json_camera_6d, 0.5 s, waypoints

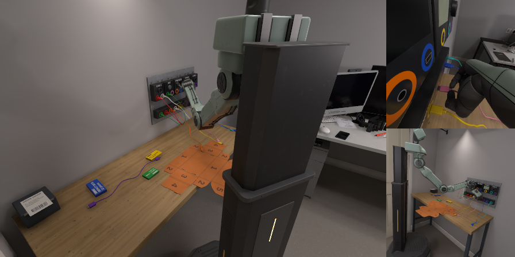R -43 -170 1485, -36 68 64, 70 -26 67, 0, tips 20 43 129, 24 70 132, 8 54 76, -13 52 67. Base. Camera 689, 0 -89 -45
{"arm": {"position": [-0.043, -0.170, 1.485], "rotation": [-0.620, -0.688, 0.376, 0.698, -0.265, 0.666], "gripper": 0.000, "thumb": [0.020, 0.043, 0.129], "index": [0.024, 0.070, 0.132], "middle": [0.008, 0.054, 0.076], "ring": [-0.013, 0.052, 0.067]}, "base": [0.000, 0.000, 0.000]}

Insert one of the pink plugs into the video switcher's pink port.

{"arm": {"position": [-0.059, -0.172, 1.490], "rotation": [-0.614, -0.692, 0.380, 0.702, -0.259, 0.663], "gripper": 0.000, "thumb": [0.028, 0.073, 0.108], "index": [0.031, 0.041, 0.109], "middle": [0.008, 0.054, 0.076], "ring": [-0.013, 0.052, 0.067]}, "base": [0.000, 0.000, -0.001]}
